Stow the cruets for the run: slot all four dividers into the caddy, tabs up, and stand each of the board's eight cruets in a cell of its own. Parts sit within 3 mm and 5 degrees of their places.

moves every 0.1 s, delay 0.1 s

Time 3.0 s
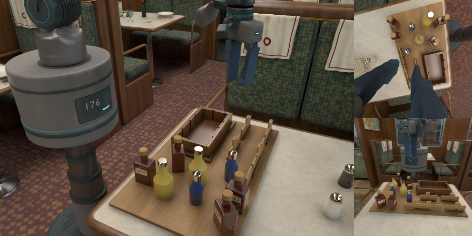C530 R542572425500600499440500580030e466455456

R548488525500473499495
R539489521500477499500
R530492516500482499500
R520494510501488499500
R512496506501493499500
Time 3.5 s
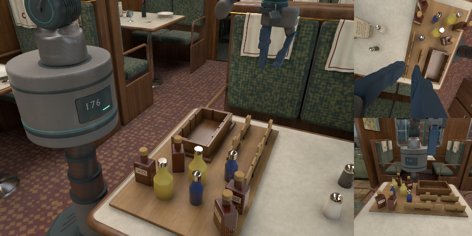C530 R564568436500600499413500549021e478465461

R504497502
hold
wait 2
R499499500
hold
R498500500
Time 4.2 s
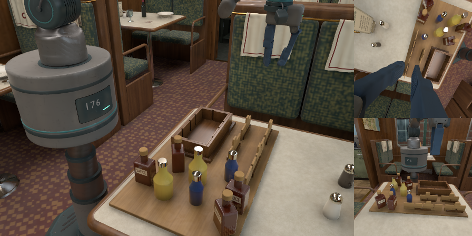C530 R566567438501600500411501545021e480467462

R498503500e502507499
R498507500e502512499
R499513500e502518499
R499517500e502522499
R498521500e503525499
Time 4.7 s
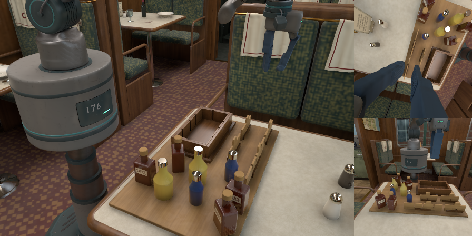C530 R566572438501600500411501545021e480470462

R498524500e503526499
R498525499e503526499
R498523499e503525499
R498520500e502524499
R499519500e502524499
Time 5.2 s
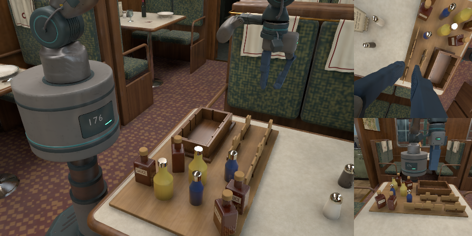C530 R566585437500600500411501545021e481482461

R499518500e502524499
R499519500e502524499
R498519500e502523499
R498518500e502523499
R498519500e502523499
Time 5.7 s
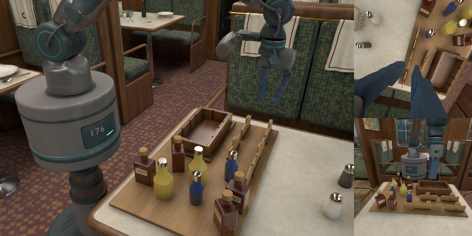C530 R566596438500600500411501545021e481493461

R499519500e502524499
R499520500e502524499
R499519500e502524499
R498520500e502524499
R498520500e502524499
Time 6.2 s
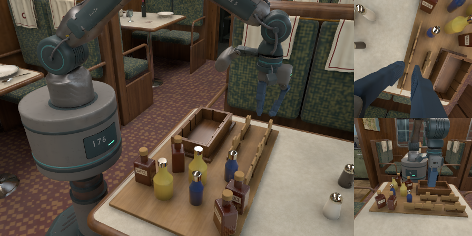C530 R566607438501600500411501545021e481504461

R498520499e502524499
R499519499e502524499
R499519500e502524499
R499519500e502524500
R498519500e502524500
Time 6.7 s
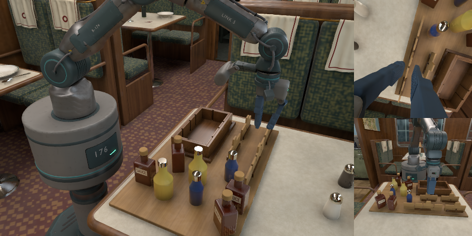C530 R566618438501600500411501545021e481516461

R498520500e502524499
R498519500e502524499
R499516500e501523500
R499511500e501519500
R499506500e501512500
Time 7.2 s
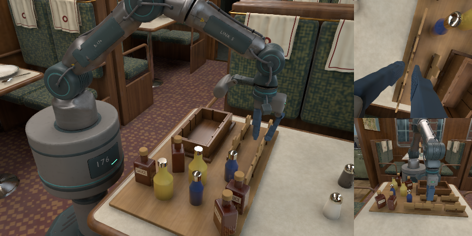C530 R566629438501600500411501545021e480527461

hold
hold
R499504499
R500509498499499500500
R500514498
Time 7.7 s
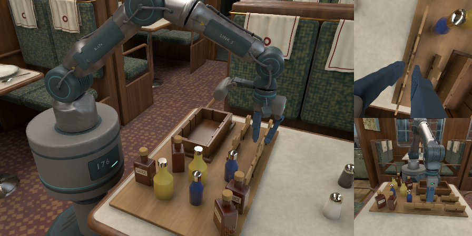C530 R566631437501600499411501545021e480529461

R500516499500500499500
R499517499
R499515499
R500510499
R500506499500500500479
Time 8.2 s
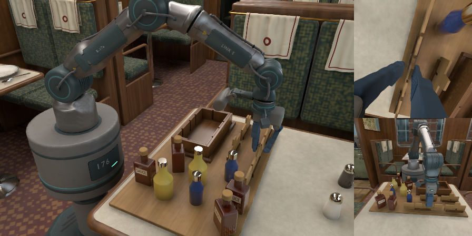C530 R567640437501600499411501545021e483533461

hold
hold
R499498500
hold
hold
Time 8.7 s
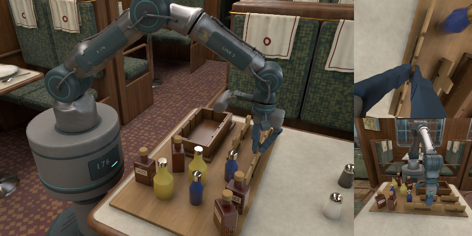C530 R567641437501600499411501545005e484534460

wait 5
R498497500
hold
hold
hold
R499489500
R498477500
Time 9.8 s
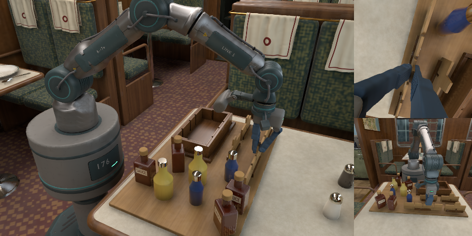C530 R567640437501600499411501545005e484533460

R498459500
R498447500
R498443501500502500500
R496450502500506500500
R491462506500516500500
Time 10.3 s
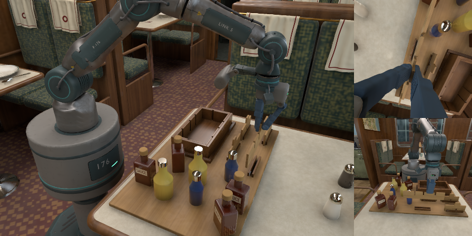C530 R566617437501600499412502547005e478526462

R485474509500527500500
R482485512500533500500
R481492512500534500500
R481497512501534500500
R481500512501534500500
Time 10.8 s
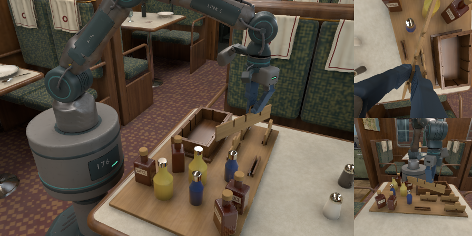C530 R559608442501600498447502585005e470518466

R481502512501535500500
R481503512500535500500
R481504512500535500500
R481505513500535500500
R481506513500535500500
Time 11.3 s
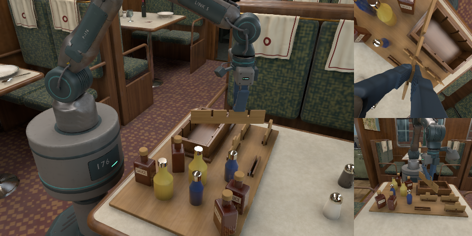C530 R550610448501600499509501600005e462512469

R481505512500534500500
R481506511501534499500
R481506512501535499500
R480506512500535500500
R481505512500535500500
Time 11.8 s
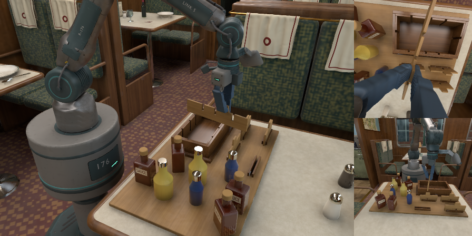C530 R540614455501600499567500574005e456507472

R481506512500535500500
R481506512500535500500
R481506512500534500500
R481506512500534500500
R481506513500535500500
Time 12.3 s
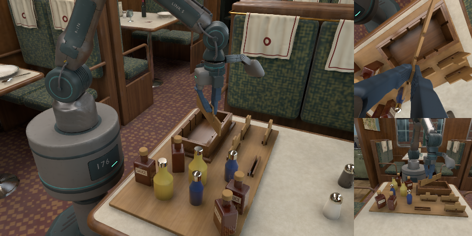C530 R531618461501600499598499520005e450504475

R482506512500535500500
R482507511500533500500
R483509511501530500500
R488510508501521500500
R493509504500512500500
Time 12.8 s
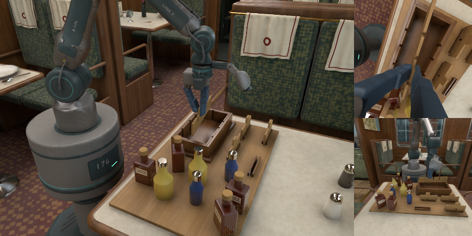C530 R522623467501600499592499462005e445501477

R497506501
R498501500
R499498500500500500500
hold
hold
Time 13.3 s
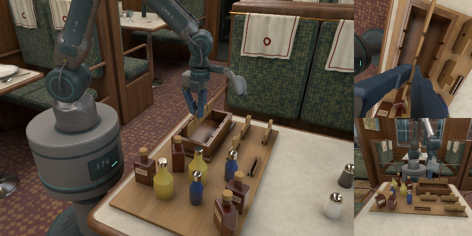C530 R521625468501600499590499456005e446502477

hold
R500500500500501499500
R501501501500501498500
R500503501
R499504500
R499505500
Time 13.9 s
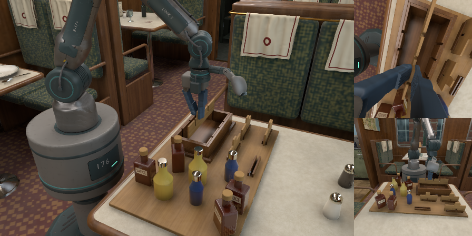C530 R522626468502600499589497455005e446502477

R499504500
R499504500
R499504500
R499505500
R498505500
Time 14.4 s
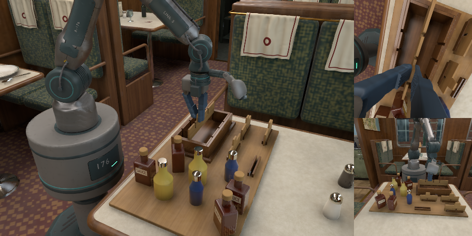C530 R522629468502600499589498455005e448503477

R498505499
R499504499
R499504500
R499504500
R499504500
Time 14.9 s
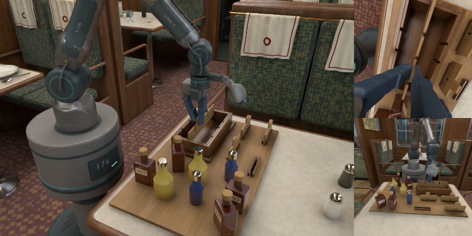C530 R522632468502600499589498455005e450504477

R499504500
R499504500
R499504500
R499505500
R499505500
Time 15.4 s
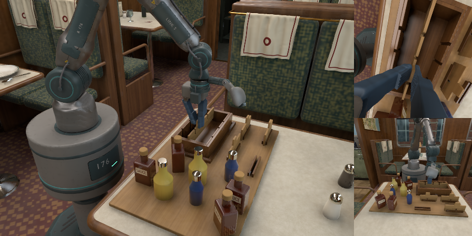C530 R522635468502600499589498455005e452505477

R499504500
R499504499
R499504499
R498504500500501500500
hold
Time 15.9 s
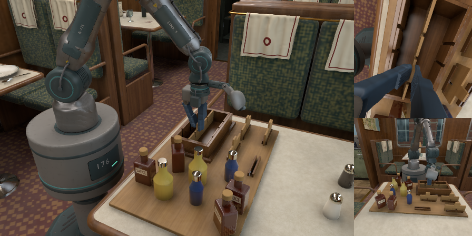C530 R522639468502600499589498455005e454506477

R499499500
hold
hold
R499499500500500499510
R499499500500500499507
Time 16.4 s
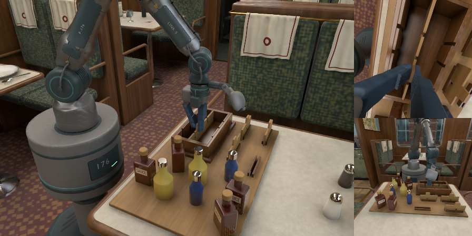C530 R522639468502600499589498455005e454506477

hold
hold
R499495499
R500487499
R500476499
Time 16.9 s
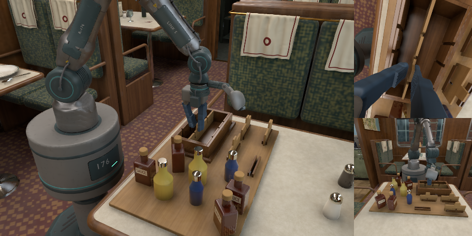C530 R522638468503600499589497455013e454506477

R500466500
R506464501
R518470503
R533480505500500501506
R547491506
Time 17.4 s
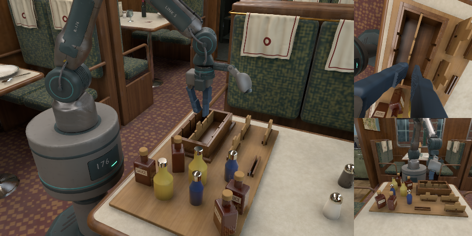C530 R527622469503600499589497455013e447502478

R555499508500500501500
R558504508
R556508508
R551515507
R541521505501500499500
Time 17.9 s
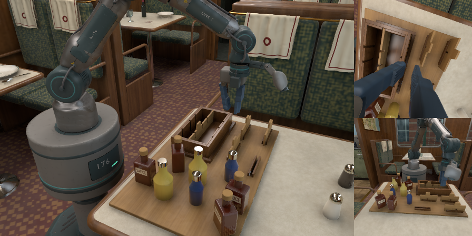C530 R556624473501600499589499454019e468515479

R525526503
R511524502500500499500
R503518501
R500510500
hold
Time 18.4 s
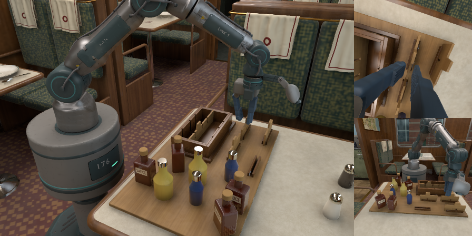C530 R566636475501600499589499454019e481527479

hold
hold
R498503500
R497506501
R497510501
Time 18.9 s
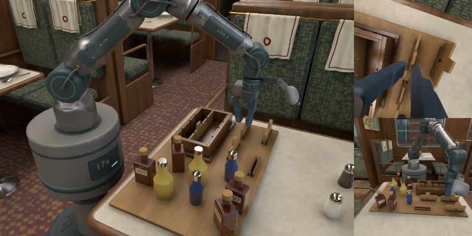C530 R566638475501600499589499454019e481527479

R498512501
R499513500
R498511500
R498508500
R498504500500500500481
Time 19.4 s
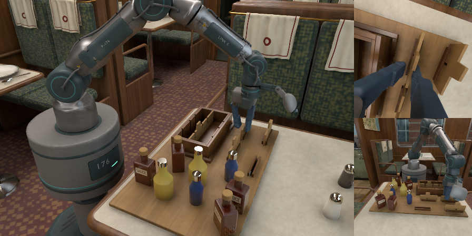C530 R566645475501600499589499454019e483529479

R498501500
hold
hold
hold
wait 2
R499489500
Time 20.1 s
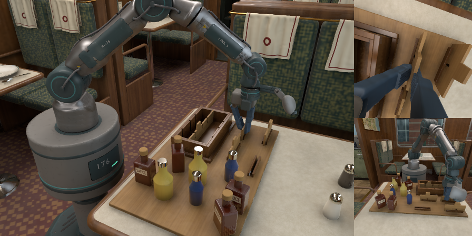C530 R565646475501600499589499455005e484530479

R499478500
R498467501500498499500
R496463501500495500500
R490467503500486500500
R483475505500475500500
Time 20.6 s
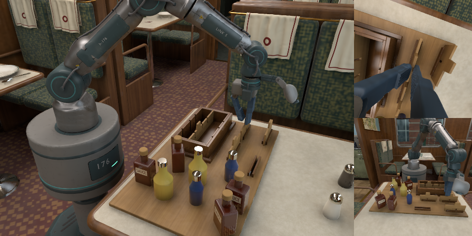C530 R565634476501600499590499457006e479525479

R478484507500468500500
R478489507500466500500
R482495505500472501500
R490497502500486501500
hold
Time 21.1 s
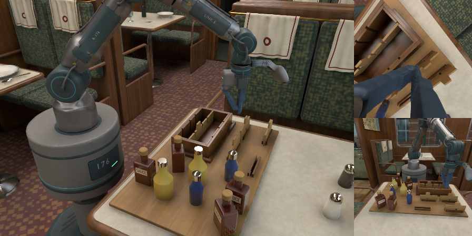C530 R556626479501600499600499508000e471517481

hold
R504499497500509499500
R510500494500518498519
R516502491500527497500
R518504490500532496500
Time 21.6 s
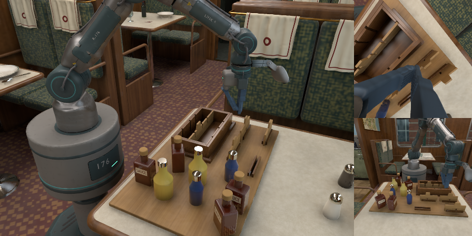C530 R557627478502600499600498499000e471517480

R516513491499529496500
R513521493499523497500
R507522496499513498500
R502515498500505499500
R499507500
